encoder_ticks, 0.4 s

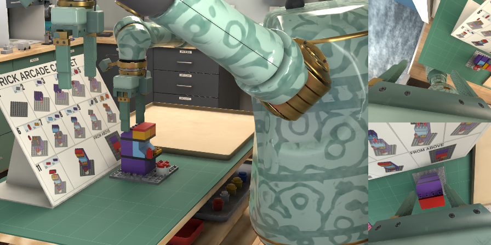R joints 99 40 -87 111 -127 113 43, 459 -160 126, 0 0 -100, -17 -99 0, 70. L joints 142 44 -110 104 160 -116 94, 446 217 307, 0 0 -100, 0 -100 0, 110. Torso joints 291. Base. Camera 51 1220 499, 19 -95 -25, -98 -20 1
3172,2507,1061,3308,609,3338,2537,70,3665,2547,797,3227,3868,734,3116,110,291,0,0,2048

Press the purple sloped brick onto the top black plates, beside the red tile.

3244,2623,1082,3402,657,3401,2489,90,3665,2547,797,3227,3868,734,3116,110,291,0,0,2048
